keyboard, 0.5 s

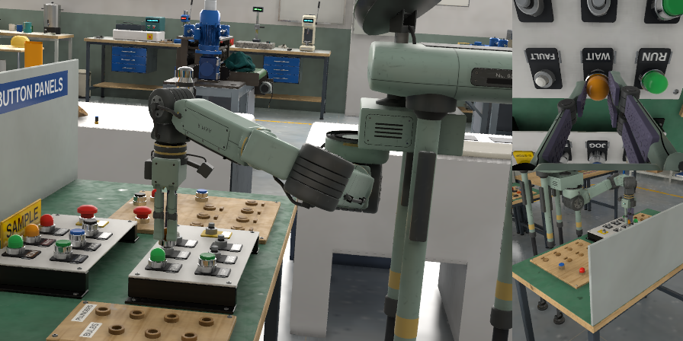R -150 442 1520, 0 100 0, -12 0 -99, 26. Base. Camera 532, 1 20 98, 100 -6 0

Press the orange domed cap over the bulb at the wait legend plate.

> f8 x26
